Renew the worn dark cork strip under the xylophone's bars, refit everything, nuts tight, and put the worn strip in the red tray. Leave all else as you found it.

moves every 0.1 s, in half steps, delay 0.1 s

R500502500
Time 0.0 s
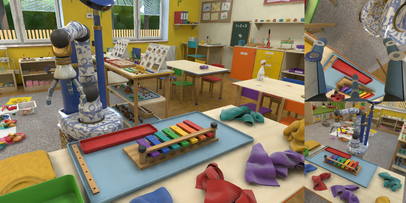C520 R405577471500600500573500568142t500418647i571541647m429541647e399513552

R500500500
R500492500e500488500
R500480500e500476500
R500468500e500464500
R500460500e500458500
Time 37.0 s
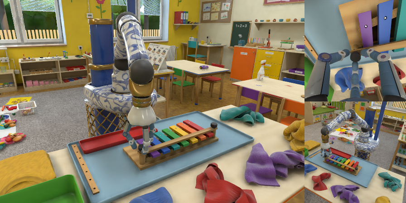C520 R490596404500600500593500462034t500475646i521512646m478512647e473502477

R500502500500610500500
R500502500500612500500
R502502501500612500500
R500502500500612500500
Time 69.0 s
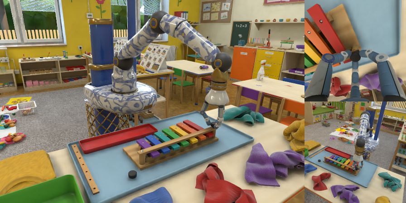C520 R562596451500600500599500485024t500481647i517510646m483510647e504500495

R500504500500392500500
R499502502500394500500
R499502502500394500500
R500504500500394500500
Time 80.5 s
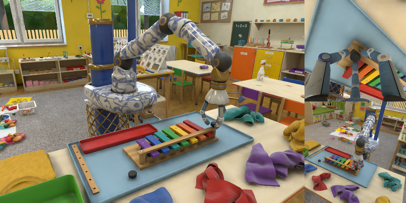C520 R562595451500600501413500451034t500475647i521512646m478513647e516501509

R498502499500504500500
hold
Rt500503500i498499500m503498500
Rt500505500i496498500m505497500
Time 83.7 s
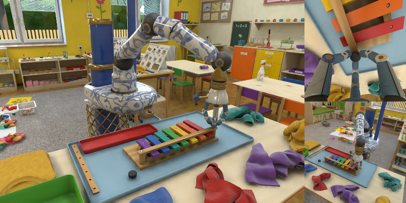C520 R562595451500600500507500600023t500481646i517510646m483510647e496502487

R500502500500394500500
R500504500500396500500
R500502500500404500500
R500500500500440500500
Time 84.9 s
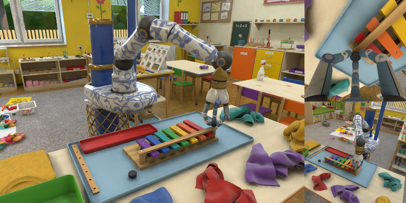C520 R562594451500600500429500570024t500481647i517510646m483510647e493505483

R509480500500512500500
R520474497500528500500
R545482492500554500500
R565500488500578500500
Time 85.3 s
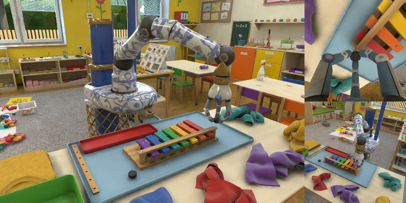C520 R567589450500600500446500584024t500481647i517510646m483510647e497506485

R564538490500592500500m507496497
R548570493498596499500t500505497i494497497
R527580496498590499500i493497497m508495496
R513574497498578499500
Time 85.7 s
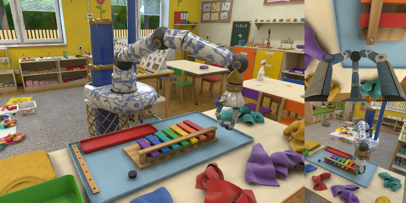C520 R578601448500600501511499599023t500481646i517510646m483510647e509518486

R503556499498548499500t500505498
R502540501500520500500
R500520500t500504499i494497498m507496497
Ri496498498m506497497
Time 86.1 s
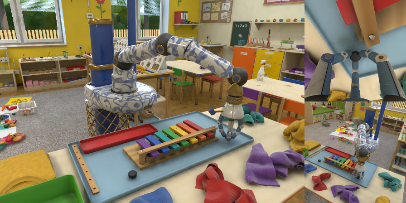C520 R578609448500600501533500594023t500481646i517510646m483510647e512522486

hold
R500502500i495498498
R500504500
R500506500
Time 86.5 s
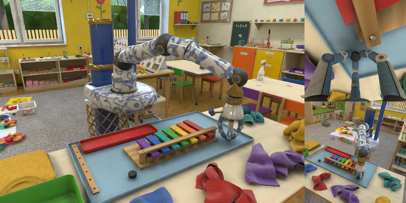C520 R578609448500600500533500595024t500481646i517510646m483510647e511522486

R500508500
R500510500
R500510500
R500510500
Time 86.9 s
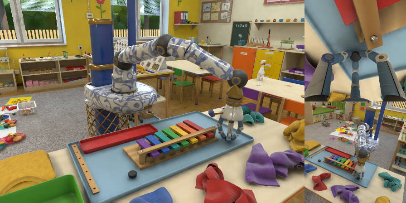C520 R578611448500600500532500595024t500481646i517510646m483510647e512523486

R500510500
R500502500i494498498m506495498
hold
Rm506495497
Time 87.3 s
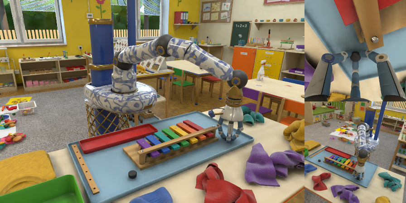C520 R578611448500600500532500595024t500481646i517511646m483510647e512523486

Rm507496497
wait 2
Rt500503499i496498499m504497498
Rt500501500i499500500m501499500
R500502500t500499500i501500500m499500500
Rt500498500i501501500m499501500
Rt500498500i502501500m498501500
Rt500497500i502502500m498501500
Rt500493500i506503500m494503500
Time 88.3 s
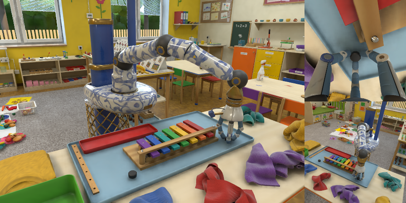C520 R578611448500600500532500595029t500478647i519512647m481512647e512523486

Rt500493500m494503500
hold
hold
hold
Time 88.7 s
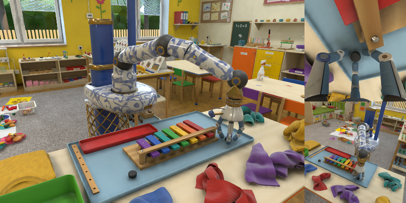C520 R578611448500600500532500595042t500471647i525514647m475515647e512523486

Rm500500499
R500500500
R500496500
R498490499
R497478501500502500500
R496466500500512500500
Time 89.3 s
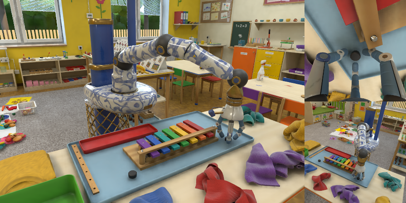C520 R578609448500600500533500595042t500471647i525514647m475514646e511521486

R489452495500534500500
R479444489500554500500
R459444483500570500500
R440452476499580502500
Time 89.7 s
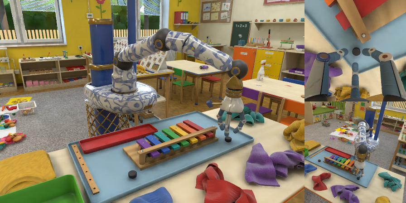C520 R575598446500600500559500581042t500471647i525514647m475514646e507513488

R426468469499588502500
R419486465500592500500
R415496463500596500500
R415500465502598501500
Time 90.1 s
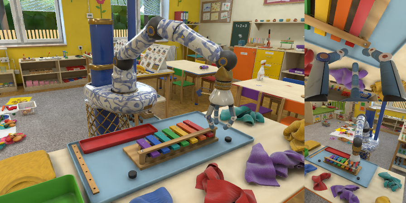C520 R559592440500600499596500528042t500471647i525514647m475514646e499502489

R415502465502598501500
R415502463501596503500
R421502466501590503500
R428504470500582500500
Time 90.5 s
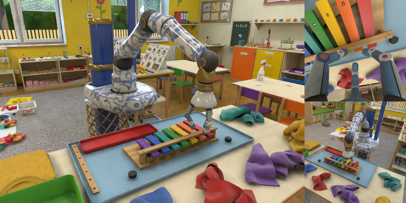C520 R541592432499600501591501458042t500471647i525514647m475514646e493498489

R437506474500574500500
R450510479501562503500
R467512485499540502500
R480512492500520500500
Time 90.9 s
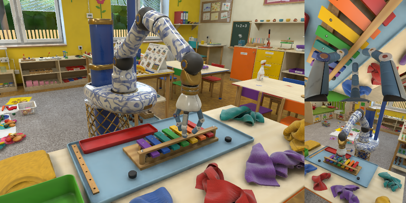C520 R528594427499600501558502419042t500471647i525514647m475514646e491496488

R490508497
hold
hold
hold
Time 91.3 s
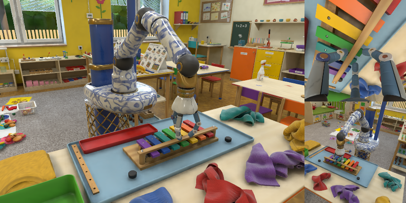C520 R527595426499600501554502416042t500471647i525514647m475514646e490497488

R500504500
R502508501
R504512502500498500500
R503514504
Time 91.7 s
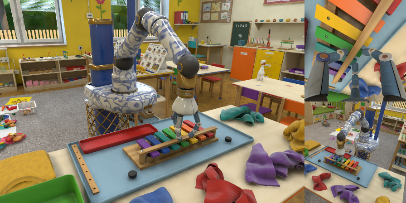C520 R527596426499600501554502416042t500471647i525514647m475514646e491497487

R501514503
R502512501
R500512500
R500512500
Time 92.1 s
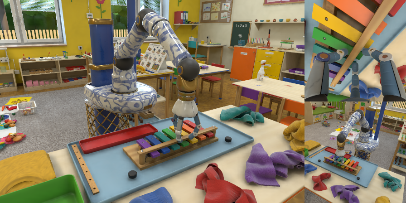C520 R527598427499600502555502416042t500471647i525514647m475514646e491498487

R500514500
hold
hold
R500502500
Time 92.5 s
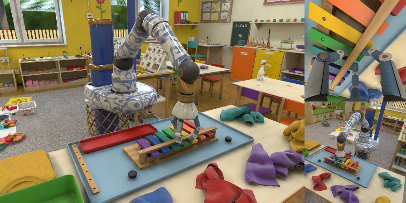C520 R527600427499600502555502416042t500471647i525514647m475514646e492499486

hold
Rt500502500i498499500m501500500
Rt500505500i496497500m504498500
Rt500505500i496497500
Rt500505500i496497500m504498500
Rt500505500i496498500m504498500
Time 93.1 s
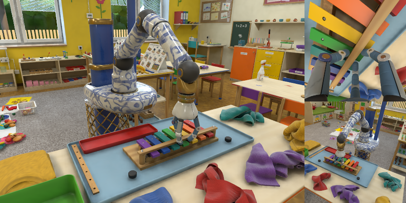C520 R527600427499600502555502416032t500476647i521512647m479513646e492499486

Rm504498500
Rt500503499i496498498m502498499
Rt500504498i495497497m503497498
hold
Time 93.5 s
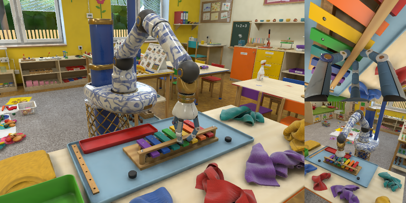C520 R527600427499600502555502416027t500478647i517511646m482511646e492499486

R500500500t500506498i496496499m504497499
R500496500i496496499m504497499
R500490500
R500486500
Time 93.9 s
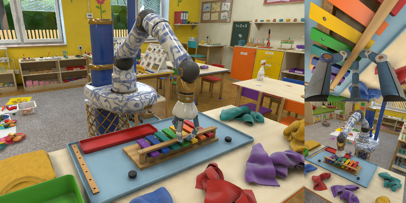C520 R527599427499600501555502416024t500478647i515511646m484511645e491498487

R500482500
R499478502
R503474515
R507472535
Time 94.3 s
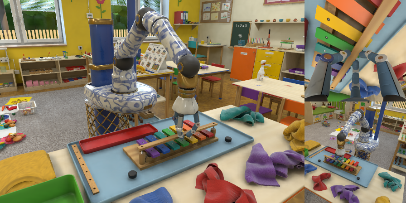C520 R527594428499600501555501416023t500478647i515511646m484511645e491495489

R514476565
R520484593
R524494611
R526500621
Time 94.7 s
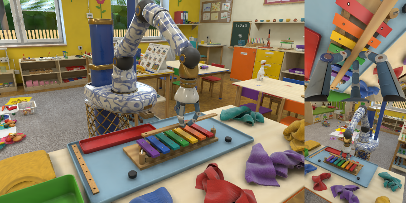C520 R531590446499600501555501416023t500478647i515511646m484511645e490486500

R525500626502502501500
R527500626
R527502626
R526502624
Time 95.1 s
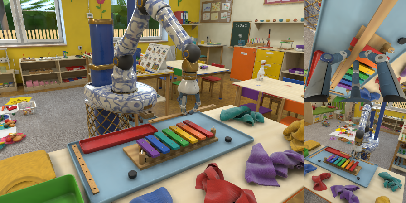C520 R537590473499600501554501416023t500478647i515510646m484511645e490478514

R526512621
R525526614502502501500
R518552583
R509574548
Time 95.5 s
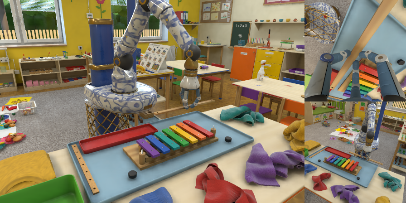C520 R541595496499600501553501415023t500478647i515510646m485511645e493476523

R503574520
R501556507
R499530502
R501512498
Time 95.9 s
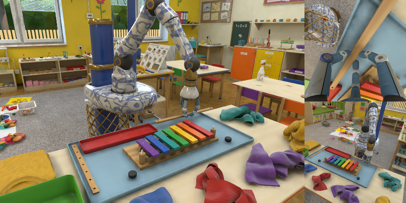C520 R542607499498600501553502415023t500478647i515510646m485511645e500481520

hold
hold
R498502499
R497506501501502498500
R497510501501504498500
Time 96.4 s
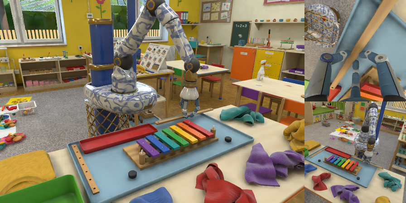C520 R542607499499600502553502415023t500478647i515510646m485511645e500481519

R498512499501504498500
R498512499
R498512499
R500514500
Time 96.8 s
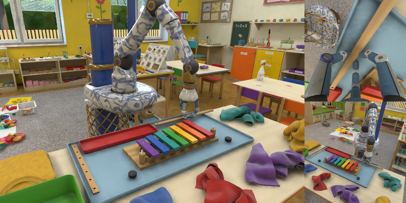C520 R542610499500600502551502414023t500478647i515510646m485511645e500482518

R500514500
R500512500
R500508500
R500500500
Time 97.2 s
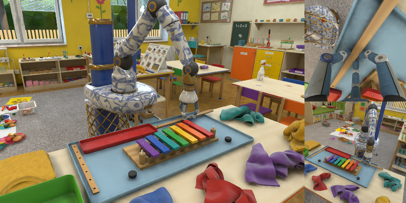C520 R542612499500600502551502414022t500478647i514510645m485511645e502483518

Rm500496499
hold
hold
hold
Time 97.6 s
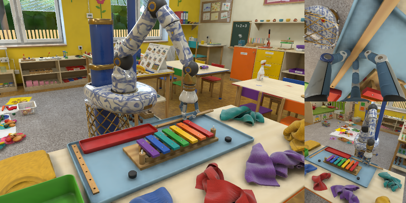C520 R542611499500600502551502414022t500478647i514510645m485510645e501483518

hold
Rt500503499i500498500m500498500
Rt500501500i500500501m501500500
Rt500499500i501500500m499501500
Rt500498500i502501500m498501500
Rt500498500m497501500
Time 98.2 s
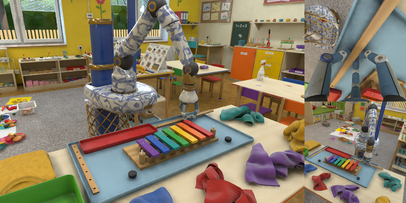C520 R542611499500600502551502414024t500477647i514511646m485511645e501483518

Rt500497500i503501500m497501500
Rt500495499i508503500m493503500
Ri508503501m494502501
Ri507502501m494502501
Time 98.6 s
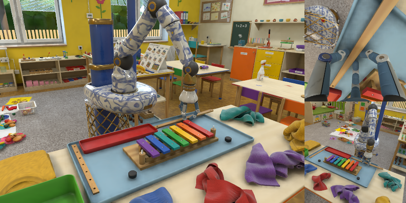C520 R542611499500600502551502414034t500472647i519513646m480513645e501483518

hold
hold
R500500500
R500498500i501500500
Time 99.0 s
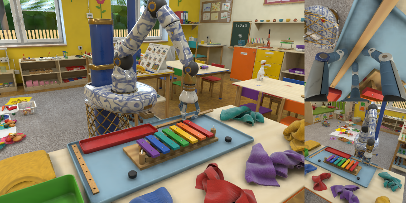C520 R542611499500600502551502414041t500471646i524514647m475514646e501482518

R500494500
R500482500500494500500
R499464497500486500500
R503446486500466500500
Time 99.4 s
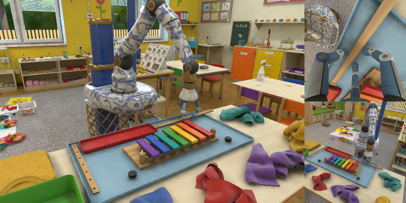C520 R542606498500600502555502417042t500471646i525514647m475514646e498480519

R508434468500440500500
R510438442500418500500
R513454412497404501500
R515478396497400501500
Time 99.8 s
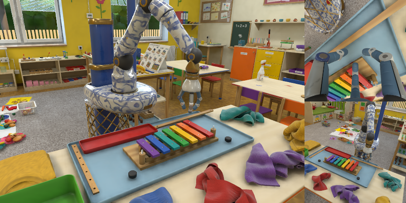C520 R544593487499600501591501458042t500471646i525514647m475514646e491478515

R519494388500396500500
R515506396500398500500
R514518408498404499500
R511526434498422499500
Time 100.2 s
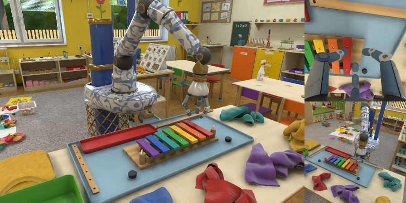C520 R547594464499600500595501531042t500471646i525514647m475514646e491486500

R507530461498448499500
R503524481498470499500
hold
R500506500
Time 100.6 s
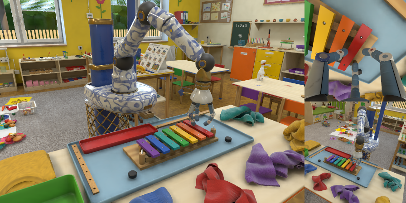C520 R548598459499600500584501555042t500471646i525514647m475514646e492491495

hold
hold
R499504502
R499508502
R500512500
